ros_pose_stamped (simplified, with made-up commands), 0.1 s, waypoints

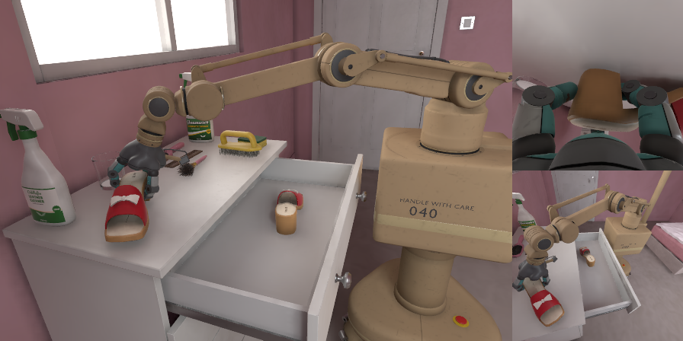R 505 -741 204, 19 -38 -91, 96 27 9, 57, tips 0 -40 118, 33 19 118, -34 20 118. Camera 1072 -171 534, -85 -36 -38, -37 93 -5
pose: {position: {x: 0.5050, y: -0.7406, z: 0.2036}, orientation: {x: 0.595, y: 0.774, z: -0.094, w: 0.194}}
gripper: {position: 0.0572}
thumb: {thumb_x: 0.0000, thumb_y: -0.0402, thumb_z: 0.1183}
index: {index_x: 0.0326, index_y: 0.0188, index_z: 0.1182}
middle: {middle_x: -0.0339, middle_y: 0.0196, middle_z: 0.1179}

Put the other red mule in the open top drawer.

pose: {position: {x: 0.4961, y: -0.7133, z: 0.2350}, orientation: {x: 0.595, y: 0.774, z: -0.091, w: 0.196}}
gripper: {position: 0.0422}
thumb: {thumb_x: 0.0000, thumb_y: -0.0204, thumb_z: 0.1093}
index: {index_x: 0.0122, index_y: 0.0062, index_z: 0.1057}
middle: {middle_x: -0.0130, middle_y: 0.0067, middle_z: 0.1059}
